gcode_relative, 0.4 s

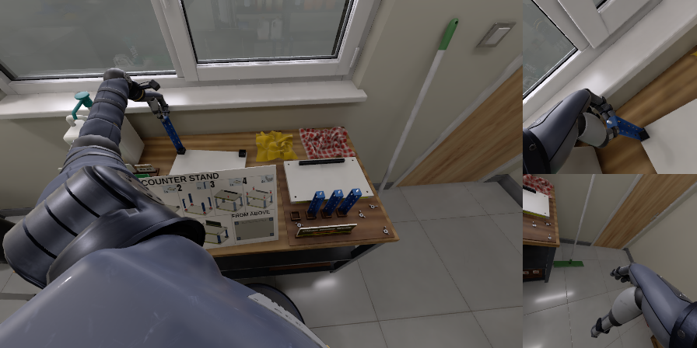R 349 -485 317, 0 0 -100, 100 0 0, 96, tips 15 -12 123, 21 106 124, 4 106 125, -13 107 122, -28 104 102. L 406 784 214, -2 -12 -99, -84 -54 9, 19, tips 15 -31 124, 21 -64 125, 5 -65 125, -12 -58 122, -28 -60 109. Base. Head 37 54. Camera 109 45 740, 47 35 -81, 60 -80 0

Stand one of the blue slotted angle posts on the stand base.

T2 G91 G1 X-5.3 Y-25.9 Z-2.2 A8.6 B-1.6 C-0.3 S3.9
